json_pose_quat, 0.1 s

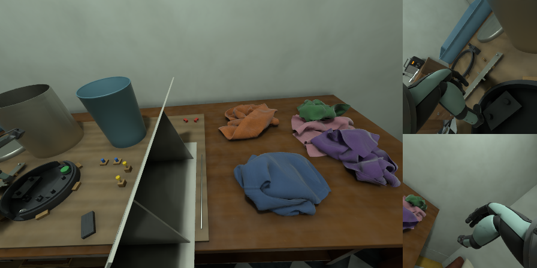R 475 -549 1168, 50 0 -87, 87 -1 50, 30, tips 13 18 104, 18 61 105, 3 61 105. L 329 694 879, -7 0 -100, 29 -96 -2, 31, tips 13 -10 93, 13 -70 94, 6 -37 62. Base. Camera 236 25 1237, 73 24 -65, 25 -96 -8
{"right": {"position": [0.475, -0.549, 1.168], "rotation": [0.183, 0.685, 0.681, 0.182], "gripper": 0.030, "thumb": [0.013, 0.018, 0.104], "index": [0.018, 0.061, 0.105], "middle": [0.003, 0.061, 0.105]}, "left": {"position": [0.329, 0.694, 0.879], "rotation": [0.006, -0.989, -0.145, 0.035], "gripper": 0.031, "thumb": [0.013, -0.010, 0.093], "index": [0.013, -0.070, 0.094], "middle": [0.006, -0.037, 0.062]}, "base": [0.000, 0.000, 0.000]}

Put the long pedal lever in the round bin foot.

{"right": {"position": [0.474, -0.549, 1.168], "rotation": [0.183, 0.685, 0.681, 0.183], "index": [0.018, 0.060, 0.105], "middle": [0.003, 0.060, 0.105]}, "left": {"position": [0.311, 0.736, 0.874], "rotation": [0.014, -0.988, -0.154, 0.015], "gripper": 0.030, "thumb": [0.013, -0.010, 0.092], "index": [0.013, -0.069, 0.093], "middle": [0.005, -0.037, 0.062]}}
